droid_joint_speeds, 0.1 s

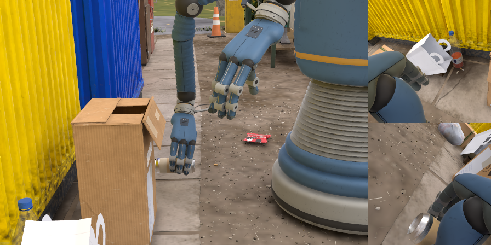R joints 56 36 -1 68 -66 60 -10, 336 -575 100, 11 -9 -99, 72 69 1, 58, tips 27 30 198, 37 113 200, 7 114 199, -22 114 193. L joints 112 0 39 103 56 42 -46, 635 -56 536, -7 -17 -98, -99 -9 9, 154, tips 26 17 196, 37 -167 198, 7 -168 200, -22 -169 194. Torso joints 6. Camera 1616 737 845, -67 -68 -29, -71 70 -3

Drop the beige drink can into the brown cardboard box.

[0.39, 0.31, -0.14, 0.43, -0.26, 0.40, 0.34, 0.72, 0.000, 0.000, 0.000, 0.000, 0.000, 0.000, 0.000, 0.000, 0.000, 0.000, 0.000, 0.000, -0.26, 0.27, 0.17, -0.02, -0.23, -0.18, 0.40, 0.00, 0.000, 0.000, 0.000, 0.000, 0.000, 0.000, 0.000, 0.000, 0.000, 0.000, 0.000, 0.000, 0.000]
